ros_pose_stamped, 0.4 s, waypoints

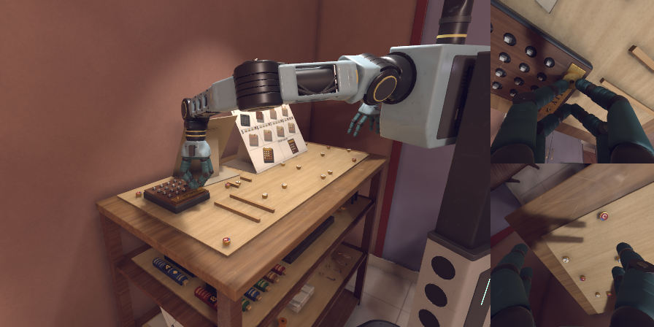R 486 -227 135, 15 0 -99, 0 100 0, 112, tips 19 -66 131, 19 66 131, -19 66 131, -19 -66 131. L 365 579 74, -12 7 -99, -53 -85 0, 7, tips 20 11 131, 19 -12 131, -19 -7 130, -19 3 129. Base. Camera -429 790 418, 85 -40 -33, -43 -90 0
right_pose: {position: {x: 0.4865, y: -0.2274, z: 0.1346}, orientation: {x: 0.001, y: 0.997, z: -0.001, w: 0.076}}
right_gripper: {position: 0.1117}
right_thumb: {thumb_x: 0.0186, thumb_y: -0.0658, thumb_z: 0.1312}
right_index: {index_x: 0.0186, index_y: 0.0656, index_z: 0.1312}
right_middle: {middle_x: -0.0186, middle_y: 0.0657, middle_z: 0.1312}
right_ring: {ring_x: -0.0186, ring_y: -0.0657, ring_z: 0.1312}
left_pose: {position: {x: 0.3647, y: 0.5789, z: 0.0744}, orientation: {x: -0.959, y: 0.276, z: 0.066, w: 0.019}}
left_gripper: {position: 0.0073}
left_thumb: {thumb_x: 0.0203, thumb_y: 0.0112, thumb_z: 0.1306}
left_index: {index_x: 0.0186, index_y: -0.0123, index_z: 0.1308}
left_middle: {middle_x: -0.0186, middle_y: -0.0066, middle_z: 0.1295}
left_ring: {ring_x: -0.0186, ring_y: 0.0031, ring_z: 0.1293}
base: {forward: 0.0000, left: 0.0000, turn_left: 0.000}

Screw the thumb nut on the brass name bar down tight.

right_pose: {position: {x: 0.4867, y: -0.2269, z: 0.1346}, orientation: {x: 0.001, y: 0.997, z: -0.001, w: 0.076}}
right_gripper: {position: 0.0826}
right_thumb: {thumb_x: 0.0186, thumb_y: -0.0470, thumb_z: 0.1315}
right_index: {index_x: 0.0186, index_y: 0.0477, index_z: 0.1316}
right_middle: {middle_x: -0.0186, middle_y: 0.0477, middle_z: 0.1316}
right_ring: {ring_x: -0.0186, ring_y: -0.0477, ring_z: 0.1316}
left_pose: {position: {x: 0.3649, y: 0.5793, z: 0.0733}, orientation: {x: -0.958, y: 0.279, z: 0.067, w: 0.019}}
left_gripper: {position: 0.0248}
left_thumb: {thumb_x: 0.0192, thumb_y: 0.0229, thumb_z: 0.1310}
left_index: {index_x: 0.0186, index_y: -0.0227, index_z: 0.1312}
left_middle: {middle_x: -0.0186, middle_y: -0.0222, middle_z: 0.1309}
left_ring: {ring_x: -0.0186, ring_y: 0.0224, ring_z: 0.1307}
base: {forward: 0.0000, left: -0.0002, turn_left: 0.000}
